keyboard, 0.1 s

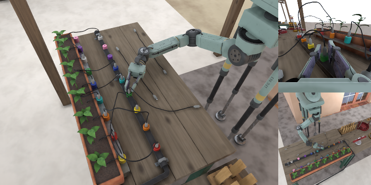R -45 764 654, -29 5 -96, -96 -2 29, 20. Base. Camera 841, 0 78 63, 100 0 0

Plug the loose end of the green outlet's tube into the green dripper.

> d6 r6 w10 l1
